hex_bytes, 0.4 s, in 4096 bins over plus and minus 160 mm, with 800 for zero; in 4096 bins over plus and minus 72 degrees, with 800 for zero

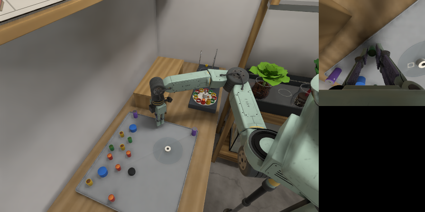R -25 723 601, 0 100 0, 52 0 -85, 21. Base. Camera 762, -2 71 70, 100 3 0

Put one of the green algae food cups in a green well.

7FF80079B800800800DF3800800800
